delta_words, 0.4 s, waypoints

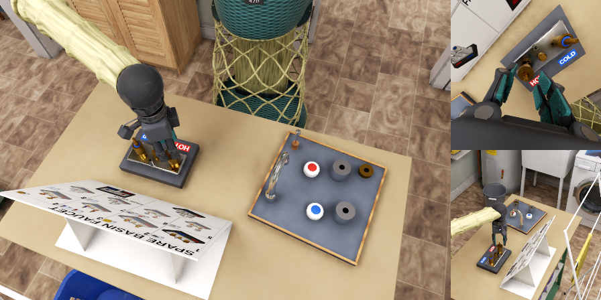R -196 716 419, 0 100 0, -23 0 97, 44. Camera 834, -6 87 49, 100 7 0

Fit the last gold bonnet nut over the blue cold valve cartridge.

R right 46 up 57 near 4 ccw 14 open 3
